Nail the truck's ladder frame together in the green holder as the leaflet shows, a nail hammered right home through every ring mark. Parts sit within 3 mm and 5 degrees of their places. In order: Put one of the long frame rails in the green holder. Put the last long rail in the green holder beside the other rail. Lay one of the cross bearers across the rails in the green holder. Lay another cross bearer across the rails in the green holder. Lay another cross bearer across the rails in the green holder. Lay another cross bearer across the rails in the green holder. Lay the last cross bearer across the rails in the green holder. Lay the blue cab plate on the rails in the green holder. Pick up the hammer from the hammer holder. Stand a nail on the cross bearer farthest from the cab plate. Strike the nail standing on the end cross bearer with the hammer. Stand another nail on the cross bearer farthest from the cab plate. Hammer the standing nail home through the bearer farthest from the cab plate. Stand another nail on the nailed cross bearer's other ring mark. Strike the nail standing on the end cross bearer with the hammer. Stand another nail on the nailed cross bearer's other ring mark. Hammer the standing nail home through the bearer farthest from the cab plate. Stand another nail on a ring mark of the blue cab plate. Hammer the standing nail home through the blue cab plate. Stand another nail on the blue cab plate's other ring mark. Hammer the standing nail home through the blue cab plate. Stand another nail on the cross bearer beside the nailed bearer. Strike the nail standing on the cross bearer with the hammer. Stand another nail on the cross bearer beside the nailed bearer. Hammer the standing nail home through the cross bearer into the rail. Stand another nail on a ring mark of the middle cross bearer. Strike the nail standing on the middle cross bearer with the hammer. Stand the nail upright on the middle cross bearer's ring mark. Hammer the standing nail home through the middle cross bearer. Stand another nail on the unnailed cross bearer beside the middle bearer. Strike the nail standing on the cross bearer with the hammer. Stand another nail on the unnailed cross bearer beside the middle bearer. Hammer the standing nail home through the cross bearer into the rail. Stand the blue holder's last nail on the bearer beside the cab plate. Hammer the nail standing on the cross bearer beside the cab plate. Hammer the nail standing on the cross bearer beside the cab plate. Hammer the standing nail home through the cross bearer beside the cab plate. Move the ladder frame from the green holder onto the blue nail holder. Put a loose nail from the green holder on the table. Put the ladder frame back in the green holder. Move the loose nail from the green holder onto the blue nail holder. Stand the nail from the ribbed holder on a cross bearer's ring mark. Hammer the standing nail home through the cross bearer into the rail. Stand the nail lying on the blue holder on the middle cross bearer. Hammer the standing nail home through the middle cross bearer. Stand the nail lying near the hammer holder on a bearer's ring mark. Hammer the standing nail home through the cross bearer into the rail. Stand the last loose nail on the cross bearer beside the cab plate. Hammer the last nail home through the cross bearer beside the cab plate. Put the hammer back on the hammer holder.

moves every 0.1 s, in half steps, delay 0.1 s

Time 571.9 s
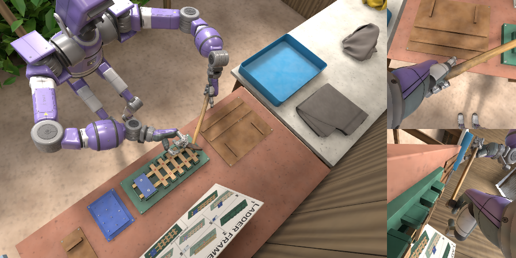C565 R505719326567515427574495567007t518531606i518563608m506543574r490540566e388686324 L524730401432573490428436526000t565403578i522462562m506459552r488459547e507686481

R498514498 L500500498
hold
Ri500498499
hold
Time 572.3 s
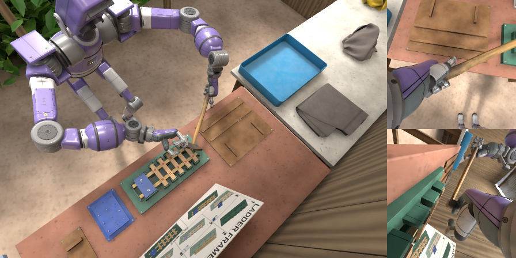C565 R505719326567514427574495567007t518531606i518564608m506543574r490540566e388686324 L524730401432573490428436526000t565403578i522462562m506459552r488459547e507686481

R500514500
Ri500498500
Ri500497500
hold
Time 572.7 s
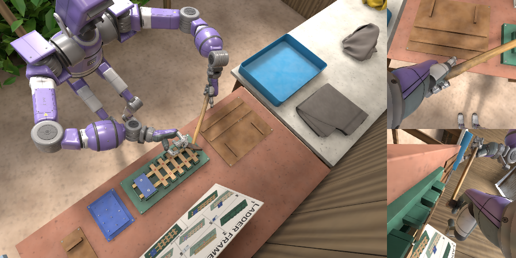C565 R505719326567515427574494567007t518531606i518564608m506543574r490540566e388687324 L524730401432573490428436526000t565403578i522462562m506459552r488459547e507686481

hold
R500518498i501497499
R500520498
R498524498i501497498
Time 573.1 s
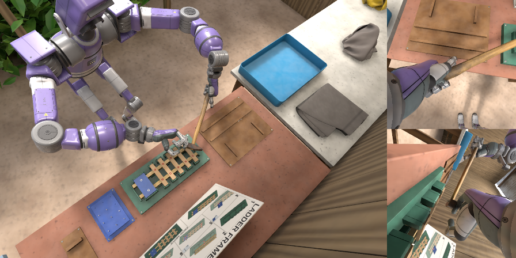C565 R505719326567514427574494567007t518531606i518563608m506543574r490540566e388687324 L524730401432573490428436526000t565403578i522462562m506459552r488459547e507686481

R498528498
hold
hold
Ri501496499
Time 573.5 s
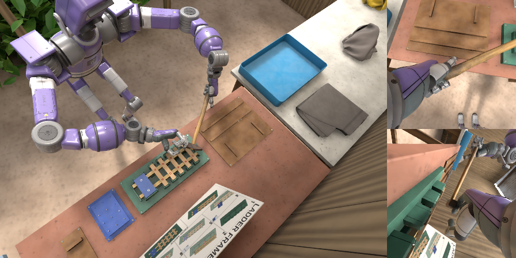C565 R505720326567514427574493567007t518531606i518564608m506543574r490540566e388688324 L524730401432573490428436526000t565403578i522462562m506459552r488459547e507686481

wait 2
R498530496
R498532496
R498536496i501495498
R498538496
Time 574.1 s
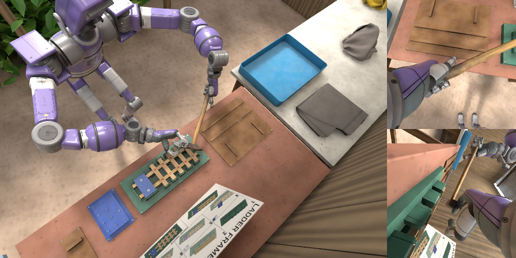C565 R505720326567514427574493567008t518531606i517564608m506543574r490540566e388688324 L524730401432573490428436526000t564403578i522462562m506459552r488459547e507686481

R498540496e508508503
R498538498e508506503
R496538498i501494498e506508503
R496538498
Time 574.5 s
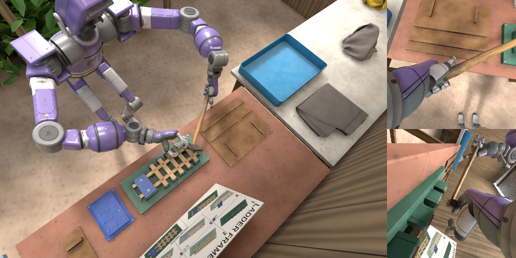C565 R505721325567514427574492567007t518531606i518564608m506543574r490540566e388689324 L524730401432573490428436525000t564403578i522462562m506459552r488459547e507686481

R496538498
R496540498
R496542498i501493498
R496544498
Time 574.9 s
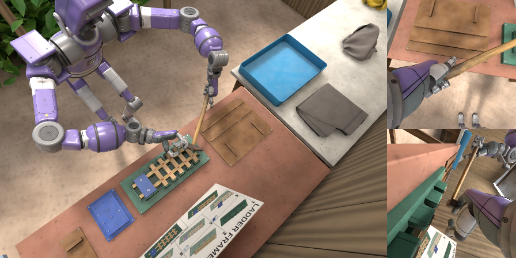C565 R505721325567514427574492567008t518531606i517564608m506543574r490540566e388689324 L524730401432573490428436525000t564403578i522462562m506459552r488459547e507686481

hold
R496546498i502492497
R496550496
R496552496i502492496
R496554496
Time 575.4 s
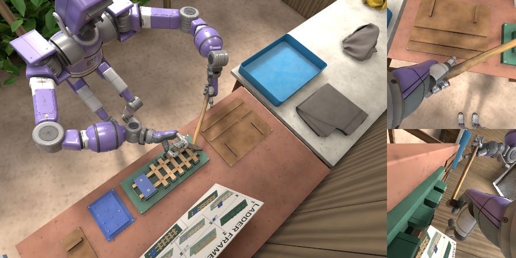C565 R505721325567513427574491567008t518531606i517564609m506543574r490540566e388690324 L524730401432573490428436525000t564403578i522462562m506459552r488460547e507686480

R496556496i502491496
R496556496
R496558496
R496560496i502490496
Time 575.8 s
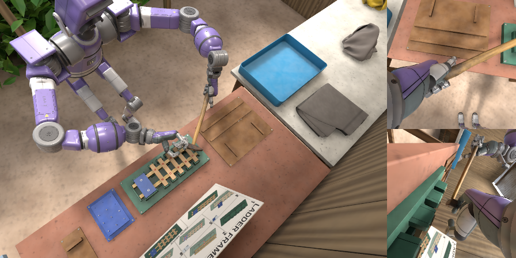C565 R505721325567513427574490567008t518531606i517564608m506543574r490540566e388690324 L524730401432573490428436525000t564403578i522462562m506459552r488460547e507686480

hold
hold
Ri502489496
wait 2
R511446507e516428500
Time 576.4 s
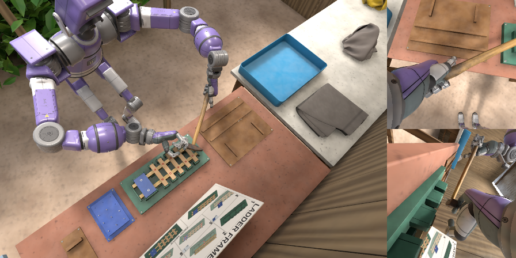C565 R505721325567513427574490567008t518531606i517564608m506543574r490540566e388691324 L524730401432573491428436525000t564403578i522462562m506459552r488460547e507686480

R526334519i503488495e519344506
R528308521i501497499e516346516 Le499502506
R508402517i499504503e508418515
R497488494500506502500t500504500i499499504 L498498500498500500500
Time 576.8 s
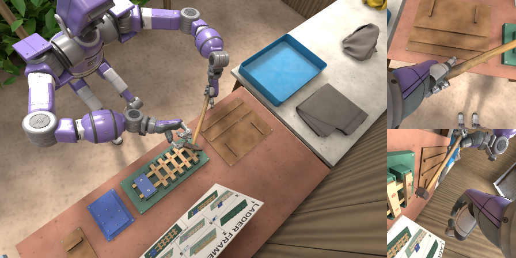C565 R509694329567515427574495567003t518531606i520554604m506543574r490540566e390666326 L524730401432573490428436526000t565403578i522462562m506459552r488459547e507687481

R491520475506512505500t500505500i499498503
R486530462509518507500t500505500i500496501
R479540451513524511500t500504500i501496500 L500500500
R476548445515528512500t500504500
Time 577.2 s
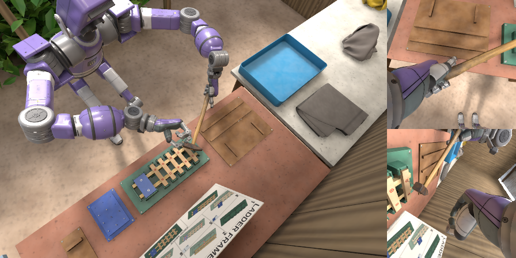C565 R507698322558521422581495559000t518536607i519554608m506543574r490540566e390666326 L524730401432573490428436526000t565403578i522462562m506459552r488459547e507687481

R476548443515530512500
R478548445515528512500t500504500e510500503
R480544447513526511500t500504499e511494505
R483534456511520509500t500502499
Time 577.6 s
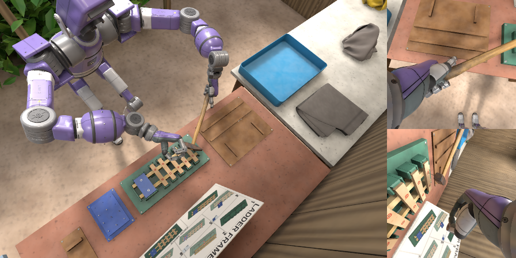C565 R501709310539534415591498541000t518539607i520552609m506543574r490540566e392666326 L524730401432573490428436526000t565403578i522462562m506459552r488459547e507686481

R486528466509516507500i500497498m500500499r500500499
R492516483506510505500m501500497r500500497
hold
Rm500500497r500500497
